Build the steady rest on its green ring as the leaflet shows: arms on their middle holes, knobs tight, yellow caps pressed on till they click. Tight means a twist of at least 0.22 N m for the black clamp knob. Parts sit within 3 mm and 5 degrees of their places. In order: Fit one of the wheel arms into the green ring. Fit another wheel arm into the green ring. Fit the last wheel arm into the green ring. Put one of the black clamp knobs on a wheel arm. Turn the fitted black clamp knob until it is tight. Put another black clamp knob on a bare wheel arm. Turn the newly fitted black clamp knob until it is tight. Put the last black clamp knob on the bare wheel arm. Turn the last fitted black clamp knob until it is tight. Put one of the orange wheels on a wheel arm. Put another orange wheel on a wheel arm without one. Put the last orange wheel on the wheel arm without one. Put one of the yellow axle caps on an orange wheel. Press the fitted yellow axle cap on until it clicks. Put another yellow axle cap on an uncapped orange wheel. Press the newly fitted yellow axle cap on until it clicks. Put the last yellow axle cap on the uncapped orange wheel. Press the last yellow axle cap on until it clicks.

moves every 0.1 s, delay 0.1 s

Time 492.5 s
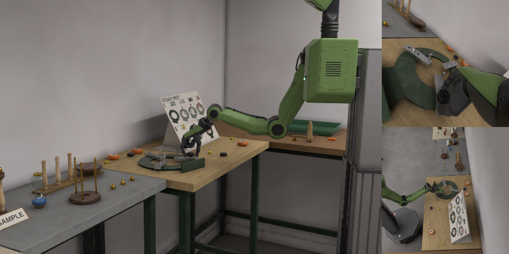C511 R501627750500600500403500525019t503523625i527570625m506544569r490542561e596593739

Rt501512499i500489498
Rt510515499i493485497
Rt512515498i491484495
Rt513508499i492488496
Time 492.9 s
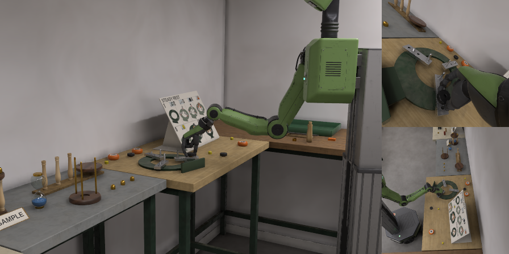C511 R501627750500600500403500525004t499534624i532562625m506544569r490542561e596593739

Ri492488496
Rt513508498i492488495
Rt514509498i492488495
Rt514511497i491488495
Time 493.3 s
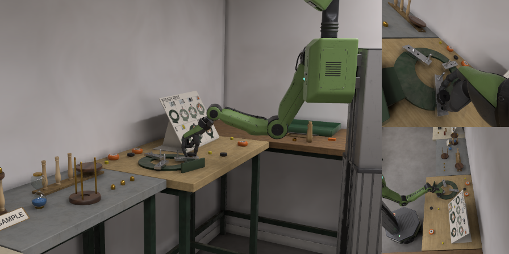C511 R501627750500600500403500525009t502530624i528565626m506544569r490542561e596593739

Rt514512496i492487495
Rt513514495i493486495
Rt512515495
Ri498484496
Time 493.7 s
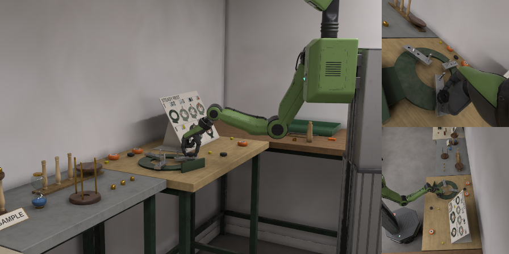C511 R501627750500600500403500525015t511526624i518569625m506544569r490542561e596593739

Rt503498500i498501500
Rt501495500i498504500
Rt499495500i500504500
Rt493498500i507502500
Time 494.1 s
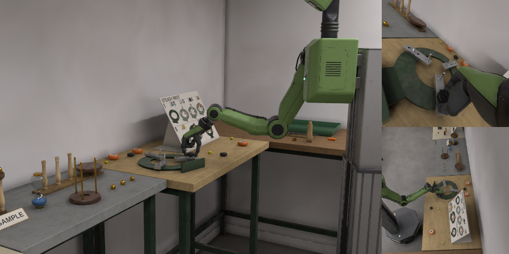C511 R501627750500600500403500525020t515523624i515572625m506544569r490542561e596593739

Rt486502500i514497500
Rt482507500i517493500
Rt487509500i512491500
Rt496511500i503490499
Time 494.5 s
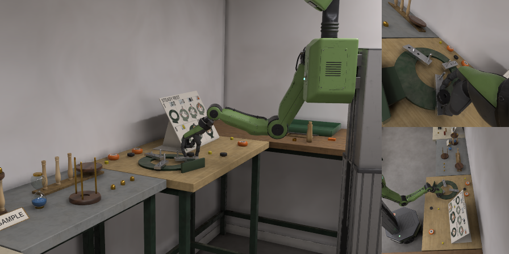C511 R501627750500600500403500525017t499525625i531569626m506544569r490542561e596593739

Rt507514499i495487497
Rt512516498i491485495
Rt513509499i492487496
Ri493488496
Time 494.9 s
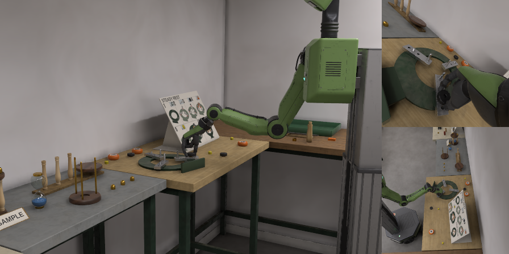C511 R501627750500600500403500525004t499534624i531563625m506544569r490542561e596593739

hold
Rt512509499i493488496
Rt512510498
Rt513510498i493488496
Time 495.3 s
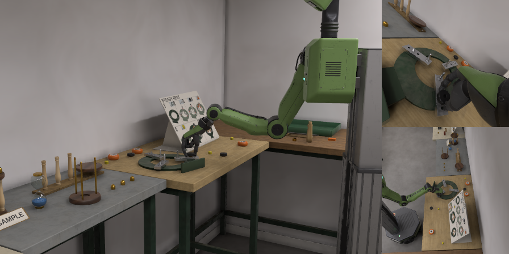C511 R501627750500600500403500525008t501531625i530564625m506544569r490542561e596593739

Rt512511497i493487495
Rt512512497i494487495
hold
Rt500499500i500500499
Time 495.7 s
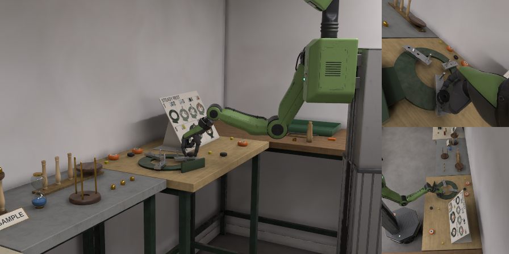C511 R501627750500600500403500525013t506528625i524567626m506544569r490542561e596593739

Rt498496500i502503500
Rt497495500i502503500
Rt496497500i503501500
Rt494501500i505498500
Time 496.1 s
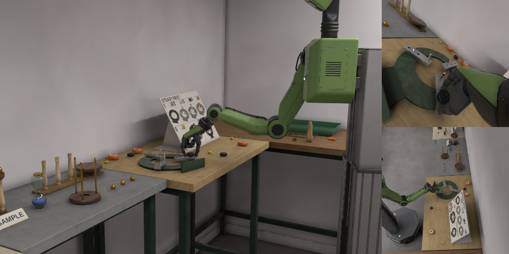C511 R501627750500600500403500525018t504524625i526570625m506544569r490542561e596593739

Rt492505500i507495500
Rt493506500i507494500
Rt498507499i502493499
Rt506511499i496490498
